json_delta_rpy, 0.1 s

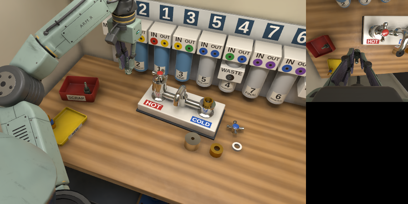R 730 95 205, 0 0 -100, -11 -99 0, 15. Camera 154 -195 689, 65 23 -72, 34 -94 1

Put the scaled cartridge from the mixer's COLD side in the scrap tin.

{"arm": {"position": {"x": -2.5, "y": 23.0, "z": -2.2}, "grip": 0.01}}
